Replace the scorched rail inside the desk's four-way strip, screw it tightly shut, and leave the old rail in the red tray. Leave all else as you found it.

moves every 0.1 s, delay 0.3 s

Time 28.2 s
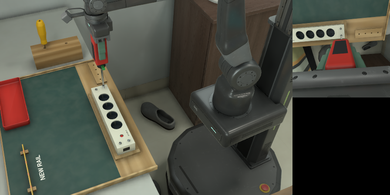C545 R466672475499600500462500592042e557594480

hold
R500504499
R500497499
R500490500
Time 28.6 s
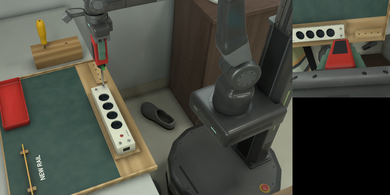C545 R466672475499600500462500592042e557594480

R500483500
R492485496
R485492493
R485503493
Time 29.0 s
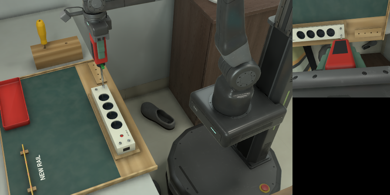C545 R466668475500600500462500592042e557594480

R491510496
R497511499
R500508500
R502503500
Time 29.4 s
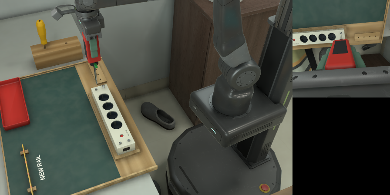C545 R460668472500600500462500592042e552595479

hold
R501499500
hold
hold
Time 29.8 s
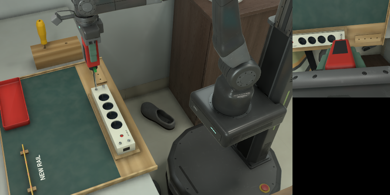C545 R460671472500600500462500592042e551596479

hold
R501499500
R501502500
R501505500
R502506500
R502506500
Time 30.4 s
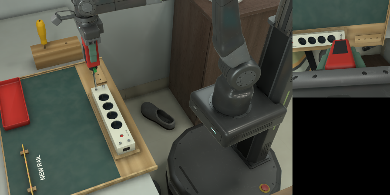C545 R459672472500600500462500592042e550596479

R501507500
hold
R500508500
R501508500500501500500
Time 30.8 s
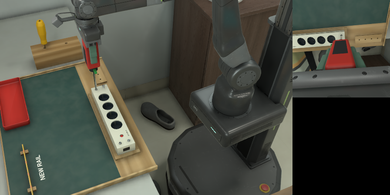C545 R460673472499600500462500592042e550596479

hold
R500509500500500500500
R500509500
hold
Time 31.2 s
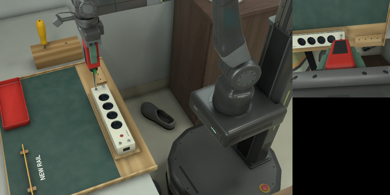C545 R460673472499600500463500593042e551596479

R500509500
R500509499
R500509499
hold
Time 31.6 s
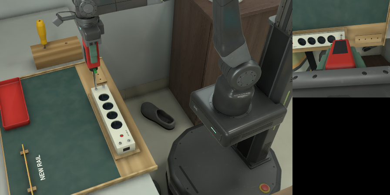C545 R460673472499600499463500593042e550596479

R500509500
R500509500
R500509500
hold
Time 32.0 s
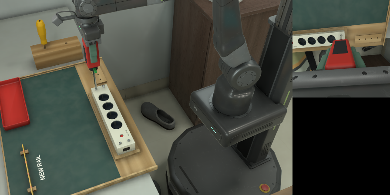C545 R460672472499600500463500593042e550596479

R500509500
R500508500
hold
hold
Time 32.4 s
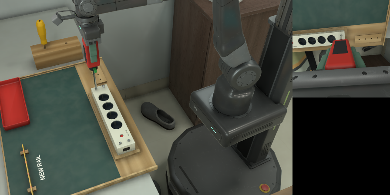C545 R460672472499600499463500593042e551596479

hold
hold
hold
hold
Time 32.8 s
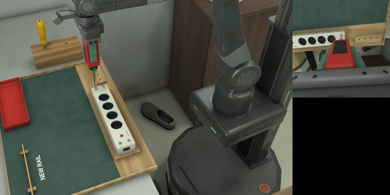C545 R460672472499600499463500593042e551596479

hold
hold
hold
hold
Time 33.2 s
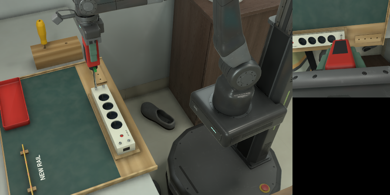C545 R460671472499600499463500593042e551596479

hold
hold
hold
R500504500
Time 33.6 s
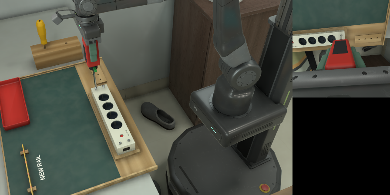C545 R460671472499600499463500593042e551596479

R501498500
R501490500
R502483498
R505482491
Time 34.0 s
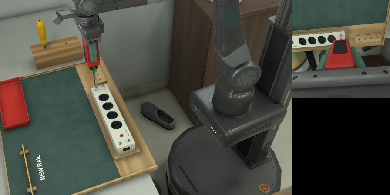C545 R460671472499600499463500593042e551596479

R509487482
R515492467
R521496453
R525497445
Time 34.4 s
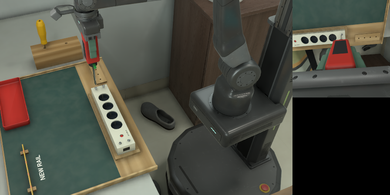C545 R460666471499600500463500593042e552595479

R526497443
R526498443
R526498443
R525498443
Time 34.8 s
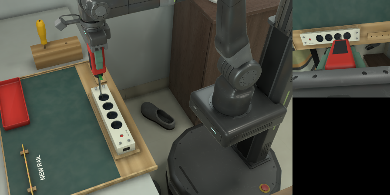C545 R469664449499600500463499593042e559594473

R523499446
R519503458
R513507471
R507509486
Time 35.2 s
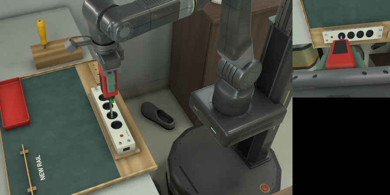C545 R478664427499600500463499593042e561594468

R503511496
R501510501
R500508501
R501504501
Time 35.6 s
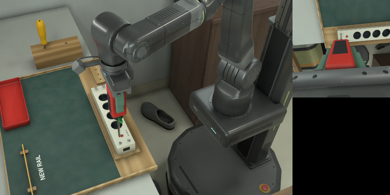C545 R484668413499600500463500593042e561595463

R501500501
hold
hold
hold
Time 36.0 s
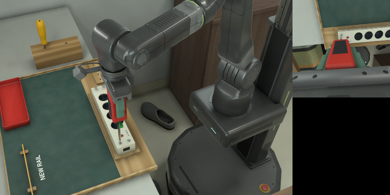C545 R484671413499600500463500593042e561595463

hold
hold
R500499502
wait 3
R501499500
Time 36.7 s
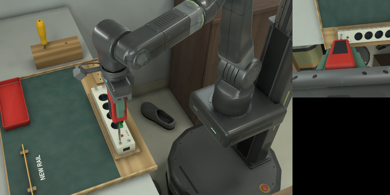C545 R484671413499600500463500593042e560595463

R501502500
R501505501
R501506501
R501505501
R500506501
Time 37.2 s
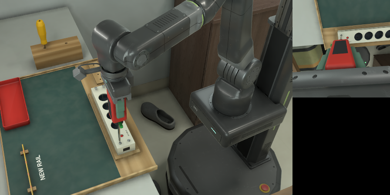C545 R484672413499600500463500593042e560595463

R500507501
hold
hold
hold
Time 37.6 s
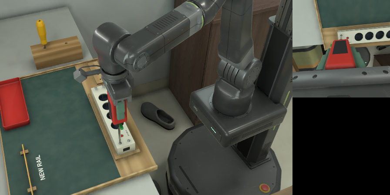C545 R484673413499600500463500593042e560595463

R500508500
hold
R500508500
hold
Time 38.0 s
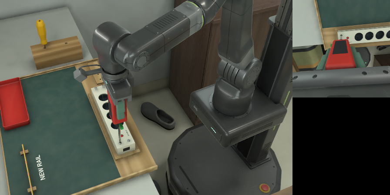C545 R484673413499600499463500593042e560595463

R500508500
hold
R500508500
hold
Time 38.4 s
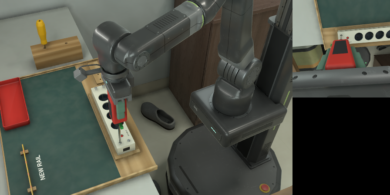C545 R484673413499600499463500593042e560595463

hold
hold
R500509500
R500509500
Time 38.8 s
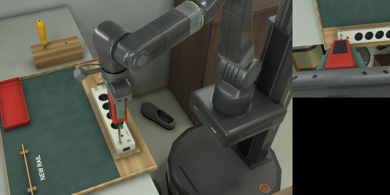C545 R484672413499600500463500593042e560595463

R500509500
R500509500
R500509500
R500508500
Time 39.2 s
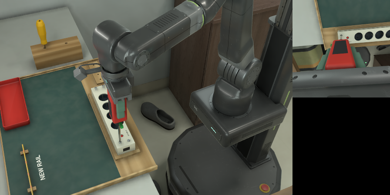C545 R484672413499600499463500593042e560595463

hold
hold
hold
hold
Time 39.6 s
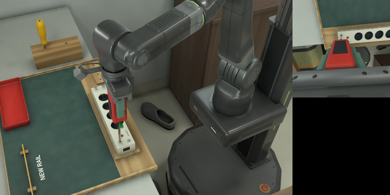C545 R484672413499600499463500593042e560595463

hold
hold
hold
hold
